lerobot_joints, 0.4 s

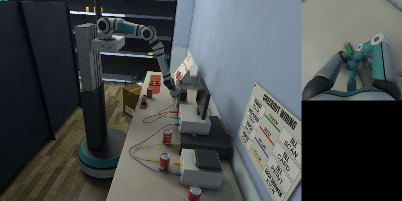R joints 13 88 69 94 35 -2, 710 3 23, 46 48 -74, 1 -84 -54, 30, tips 0 16 121, 19 -10 106, 18 25 142, 13 -17 88, -29 -10 143. Torso joints 981. Base. Camera 533 -1520 760, -5 88 -46, 100 8 5
{"j1.pos": 12.6, "j2.pos": 88.2, "j3.pos": 69.3, "j4.pos": 93.9, "j5.pos": 34.9, "j6.pos": -1.6, "grip.pos": 19, "thumb_x.pos": 0.0, "thumb_y.pos": 15.9, "thumb_z.pos": 120.9, "index_x.pos": 18.8, "index_y.pos": -10.1, "index_z.pos": 106.0, "middle_x.pos": 18.4, "middle_y.pos": 25.0, "middle_z.pos": 142.2, "ring_x.pos": 13.1, "ring_y.pos": -17.5, "ring_z.pos": 87.5, "little_x.pos": -29.0, "little_y.pos": -9.6, "little_z.pos": 143.3, "t1.pos": 981.3, "forward.pos": 0.0, "left.pos": 0.0, "turn_left.pos": 0.0}

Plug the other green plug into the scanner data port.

{"j1.pos": 12.4, "j2.pos": 89.8, "j3.pos": 67.4, "j4.pos": 93.6, "j5.pos": 34.8, "j6.pos": -1.1, "grip.pos": 12, "thumb_x.pos": 0.0, "thumb_y.pos": 18.0, "thumb_z.pos": 118.9, "index_x.pos": 18.9, "index_y.pos": -10.2, "index_z.pos": 105.4, "middle_x.pos": 8.2, "middle_y.pos": 11.8, "middle_z.pos": 135.0, "ring_x.pos": 12.2, "ring_y.pos": -16.5, "ring_z.pos": 93.4, "little_x.pos": -12.6, "little_y.pos": -4.6, "little_z.pos": 135.1, "t1.pos": 981.2, "forward.pos": 0.0, "left.pos": 0.0, "turn_left.pos": 0.0}
